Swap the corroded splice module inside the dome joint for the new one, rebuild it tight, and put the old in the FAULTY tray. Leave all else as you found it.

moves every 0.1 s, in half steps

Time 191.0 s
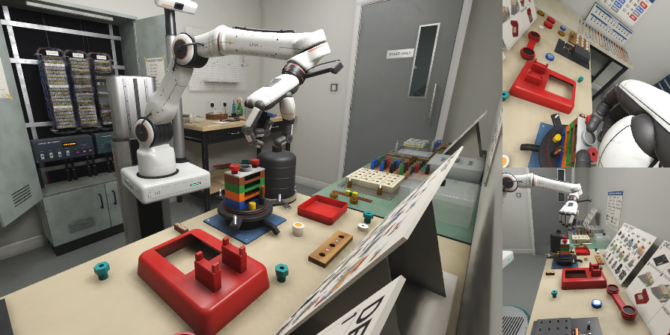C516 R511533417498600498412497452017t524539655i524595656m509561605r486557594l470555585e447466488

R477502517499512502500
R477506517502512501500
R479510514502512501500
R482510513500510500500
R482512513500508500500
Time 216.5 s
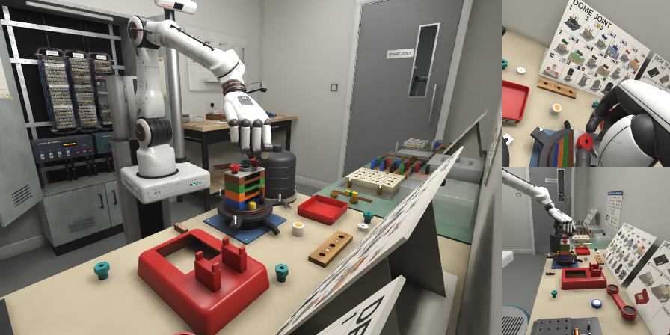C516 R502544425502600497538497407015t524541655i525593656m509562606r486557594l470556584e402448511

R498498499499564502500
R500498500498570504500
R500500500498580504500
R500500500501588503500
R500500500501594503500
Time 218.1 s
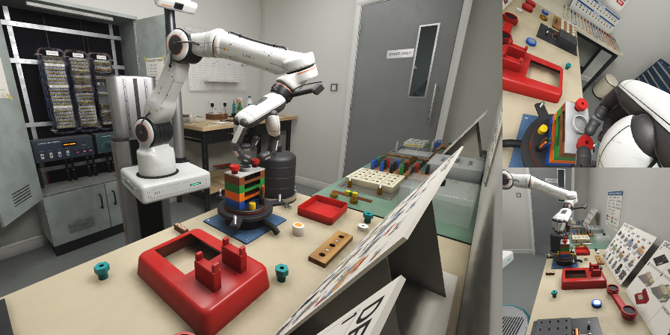C516 R502545425496600499408496461008t524545654i525587657m509562605r486557594l470556584e443462490

R497500501500480500500r500501496l500501497
R497498501501442498500m500500497
R496498503501414498500
R495500502501404498500t501504499i501495498r500500499
R495500502501404498500i501494498m500500499r500500498l501500499
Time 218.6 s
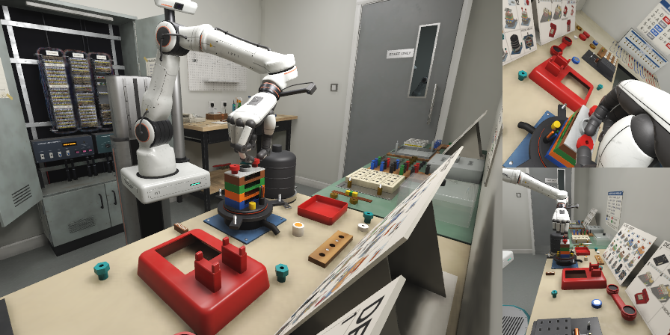C516 R502545424497600498443497418008t524545654i525587657m509562601r486558590l470557581e429454499

R496500503499406497500t501505498m500500498
R496500503499406497500
R496502503499416497500t500507498i501493497m500500498r500501498l500500498
R496502503499426497500
R496502503501432498500t500508497i501491496m500500498
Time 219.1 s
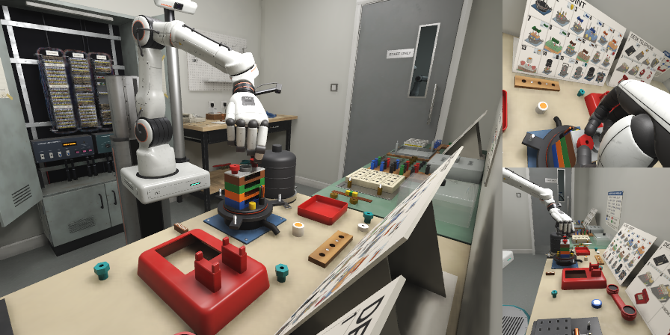C516 R502544424499600497515497401007t525546654i525587657m509562598r486558588l470557579e407448509

R495502502501440498500
R495502502502454496500t501508497i502489496r499500499l500501499
R495502502501464498500
R496502503501464498500t501509496i502488495m500501499r500501498
R496502503501464498500
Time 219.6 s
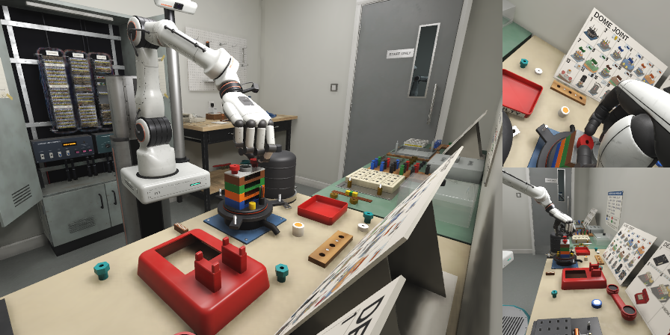C516 R502544424501600497562497422007t524546654i525587657m509562597r486559586l469558578e402448512

R495502502501464498500t501510496i502487494m500501498r500501498l501500499
R495502502501464498500
R495502502501466498500t502511495i503486493m500500498l501500498
R496502503501464498500
R496502503503464499500t501513495i503485493r500500498
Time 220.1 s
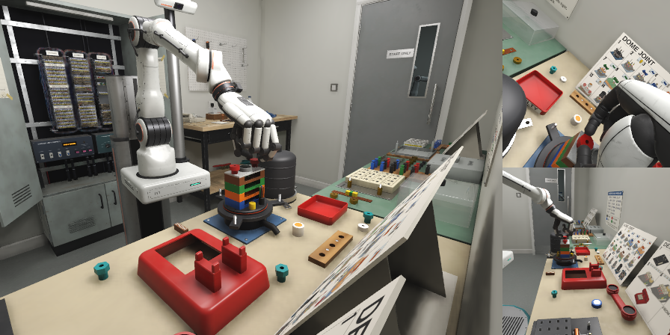C516 R502544424502600497585496447008t525546654i525587657m509563594r486559584l470558576e403448511

R496502503503464499500
R496502503503462499500t501514494i502483492m500500498r500501498l500501499
R496502503503454499500
R497502501501446498500t502515493i504482491l500501499
R497500501501442498500
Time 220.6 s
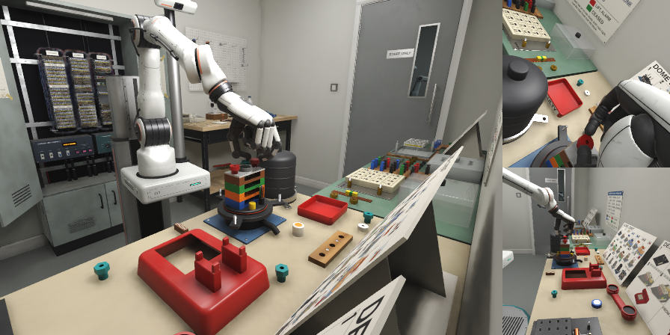C516 R502544424503600499599497485007t524546655i525587657m509563592r486560582l469559574e408449503

R497500501503438499500
R497500501504426500500t502516493i502481490m500501498r499501498l501500499
R497500501503414499500t502517492i502480489
R497500501503410499500
R497500501504404502500
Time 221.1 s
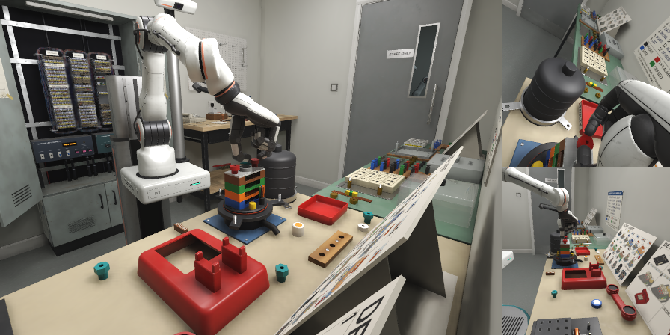C516 R502544424503600500584497555008t524546655i525587657m509564590r485561580l469559573e419455484

R500500500504430502500t503518492m500500499l500501499
R498500499504468502500t503517492i504481489r500501499
R497498501t501509497i502491496r500500499
Rt499500500i500500501m500500501r500500501l501499501
Rt499499500i500501500r500500501
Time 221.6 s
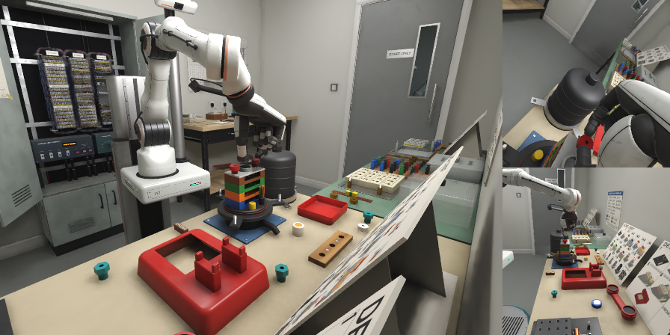C516 R502544424502600502562497579008t524546655i525587657m509564589r486561580l469560573e426460476

R497498501t499498500i499502500
Rt500497500i500503500
Rt500496500i500504500
Ri499504500m500499506r500497504l501498503
Ri499502499m500498510r500499505l501497505
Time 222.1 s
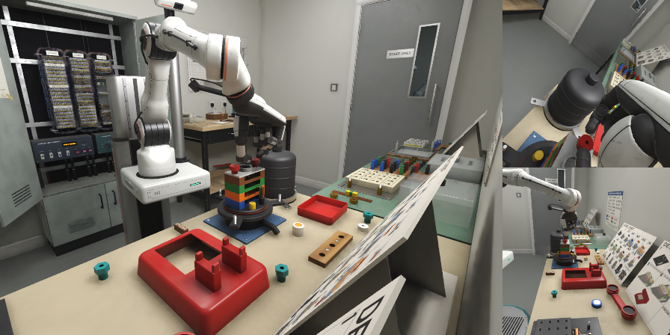C516 R502544424501600503562497578015t524541655i524592657m509563594r486559583l469557575e426460476

Rm500498511r500500506l501496505
R497498501500526500500i500500499m500500508r500499504l501499506
R497496501500564500500m500500505r500500503l501500505
R495494502498590499500r500500503l500501504
R495494504496594498500r500500503
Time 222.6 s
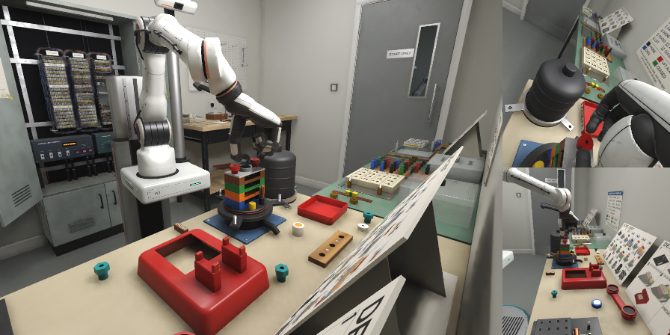C516 R502544424501600502592498540015t524541655i524593656m509562604r486559590l470556583e419455485

R496496503496592498500m499500501r500500503l500500502
R496496503496578498500r500499502
R496498503496562498500r500499502
R499498502496558498500
R499498502496554500500r500499502
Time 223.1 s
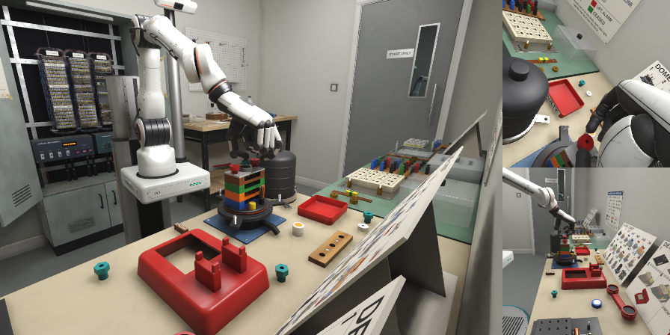C516 R502544424503600501597498475015t524541655i524593656m508561605r486558593l469555585e408449503

R498496504496548500500
R498496504496540500500
R497498501497538501500
R498498499498536499500
R499498502497536501500
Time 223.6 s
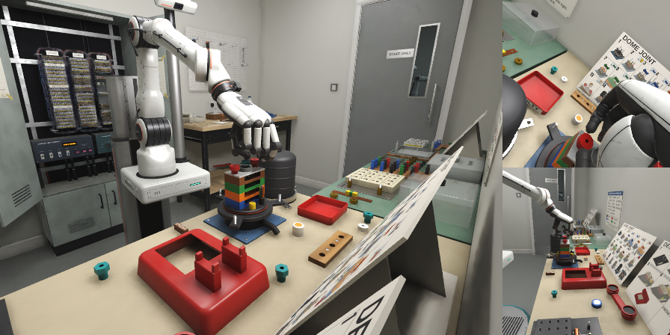C516 R502544424503600499581497441015t524541655i524593656m508561605r486557594l469555585e403448511

R499498502497536501500
R499498502497536501500
R499498502499538502500
R500498500499538502500
R500498500497536501500
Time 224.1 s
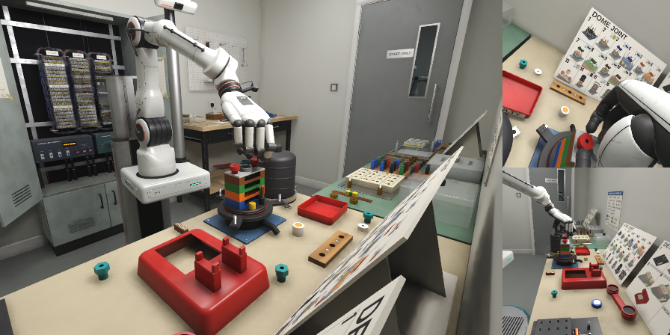C516 R502544425502600498555497417015t524541655i524593656m508561605r486557594l469555585e401448512

R500498500497536501500
R497498501499546502500
R498500499499560502500
R500500500499568502500
R500498500498576504500
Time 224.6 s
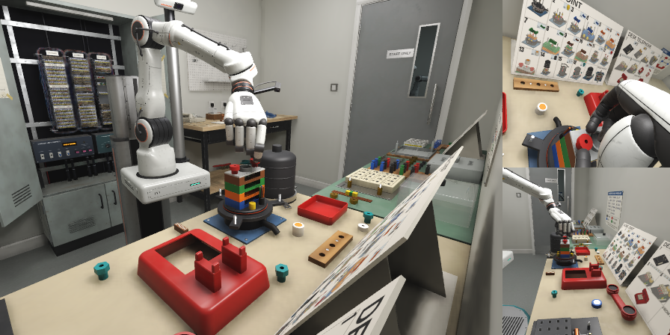C516 R502544425502600497513497401015t524541655i524593656m508561605r486557594l469555585e407449509

R500498500500584504500
R500500500501590503500
R500502500501594503500
R500502500500596504500
R501502503503596504500
